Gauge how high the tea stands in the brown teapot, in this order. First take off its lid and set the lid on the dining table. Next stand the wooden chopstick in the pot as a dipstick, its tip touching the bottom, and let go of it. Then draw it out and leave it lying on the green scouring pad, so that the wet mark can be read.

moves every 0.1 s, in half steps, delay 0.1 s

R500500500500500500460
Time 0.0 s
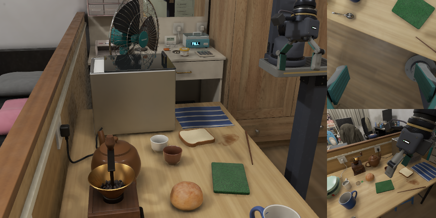C523 R589565470490594466450525583096e610468548

R496502499500504500460
R487504500499510498460
R472506499497520497500
R457508498494532494500
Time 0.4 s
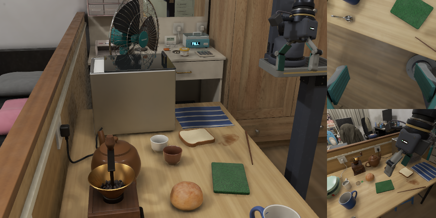C523 R587565470489594466455526585095e610468548

R444512499493544492460
R430516499490554491460
R421518498488560489468
R418518497485562488500
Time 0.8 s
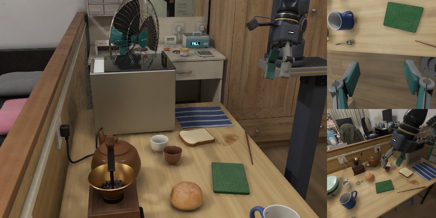C523 R573568470483592465489533594064e606469544

R418518497483562489500
R417518500483562489500
R416518498483562489500
R418518497481562488500
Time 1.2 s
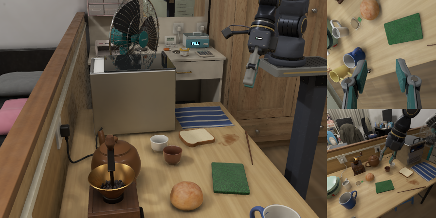C523 R555573470475590464536543583046e599471538

R418518497479560488500
R416518498477560489500
R419518499475560490500
R419518499474558488500
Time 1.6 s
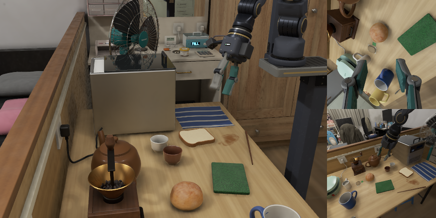C523 R537577469466587463572549549046e592475531

R418518497474558488500
R416518498472558487500
R418518497470556487500
R419518499470556487500
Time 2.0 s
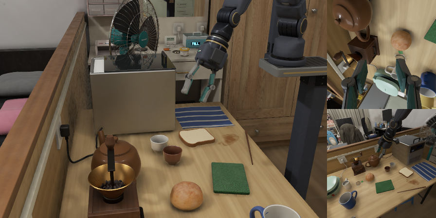C523 R518581469458583462589546503046e583481526

R421518498468556488500
R420518497466554487500
R418516497466552487500
R418518497466552487500
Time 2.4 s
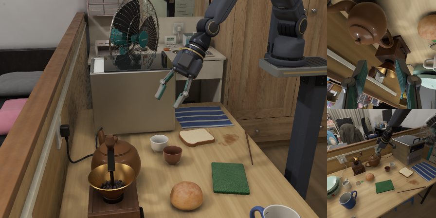C523 R500585468451578462584531456046e573488523

R418524497464552487500
R420534495464548487500
R432548493469538490500
R450558490479524495500
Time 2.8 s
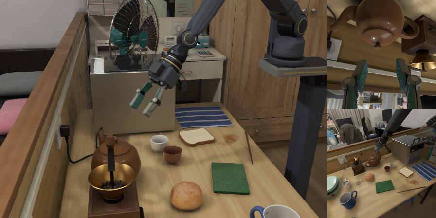C523 R482592467444573461562507422046e562499521

R469552490490512497500
R485538493
R498522494498500501500
hold
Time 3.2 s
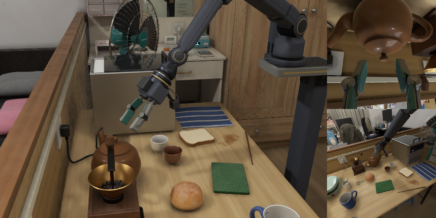C523 R476602466442572461555500417046e554510519

hold
hold
R488502491
R477508483
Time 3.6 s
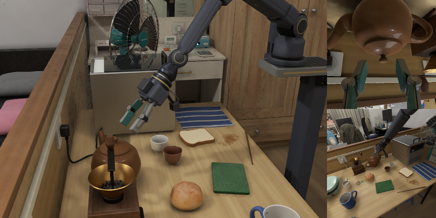C523 R476602465442571461555500417046e553510520

R465516472
R458520466
R466520470500498500500
R478518480
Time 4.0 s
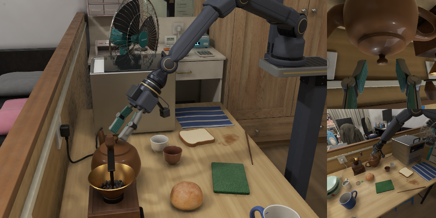C523 R468606459442572461556500417046e553519514

hold
R497502499
hold
R500500500500500500460
R500500500500500500460
R500500500500500500460
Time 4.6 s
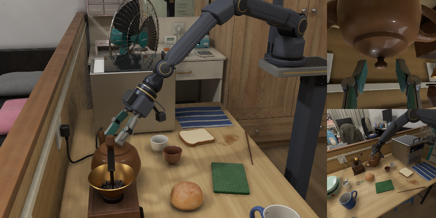C523 R466607458442572461556500417046e552525512

hold
hold
R500500500500500500461
hold
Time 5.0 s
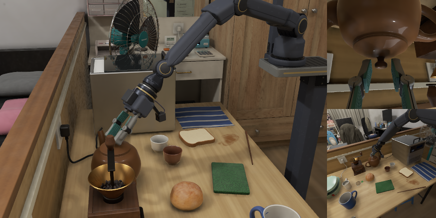C523 R466607458442572461556500417027e552525512

hold
hold
hold
hold
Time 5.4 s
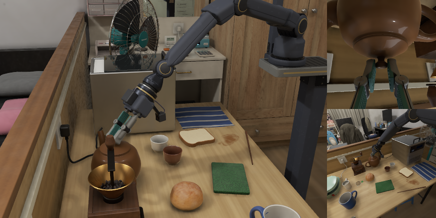C523 R466607458442572461556500417019e552525512

hold
R500488500
R500472500
R509450501
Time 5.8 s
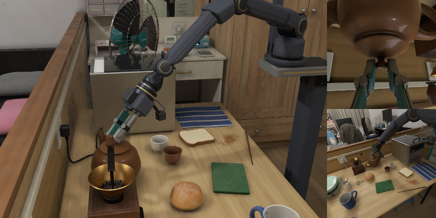C523 R466606458442572460556500417019e552524512

R524436502500498500500
R560456506502494499500
R597488510502490499500
R619510513500488500500
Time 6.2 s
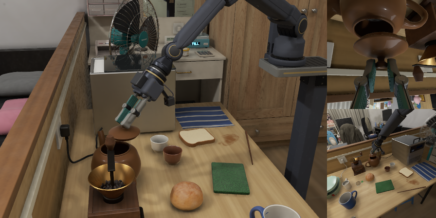C523 R476596459444572459559500419019e557512514

R626520513500486500500e497452558
R626526513499486498500
R621530512499488498500
R610546510500488500500
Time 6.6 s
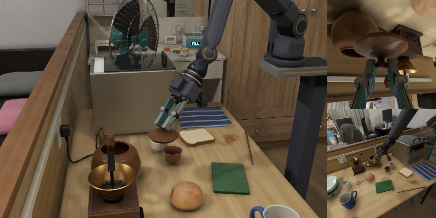C523 R503600462448571454566500425019e558501525

R590562508500490500500
R560578506499494498500
R531588504
R511590500500498500500
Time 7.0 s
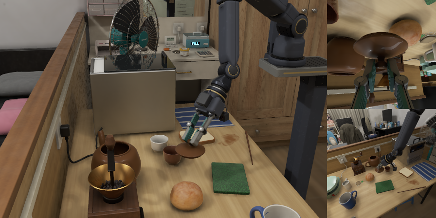C523 R520615463450571451570500429019e553506526

R502584499e464578489
R501566502
R503546501
R501530502
